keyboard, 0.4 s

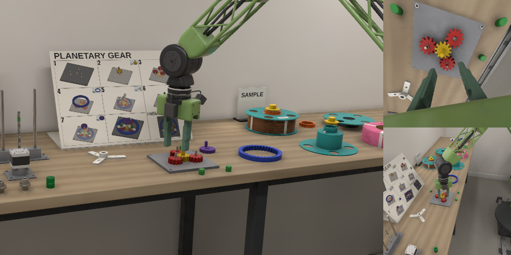R -15 469 1576, 0 100 0, 84 0 -55, 49. Base. Camera 521, 1 25 97, 100 -6 0

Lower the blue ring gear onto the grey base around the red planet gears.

> r50
